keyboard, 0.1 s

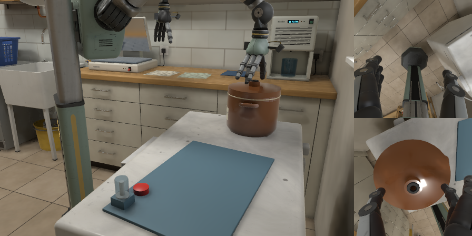R 301 206 1082, -3 100 -2, -63 -4 -77, 123, tips 0 -72 145, 23 102 130, 0 69 147, -23 102 130. L -67 91 1563, 0 100 0, 44 0 -90, 126, tips 0 76 145, 23 -74 147, 0 -74 147, -23 -74 147. Base. Camera 1269, 0 32 95, 100 0 0

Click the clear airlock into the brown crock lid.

R> a10 r7 s11 x17 thumb 0 3 0 middle 0 -4 0
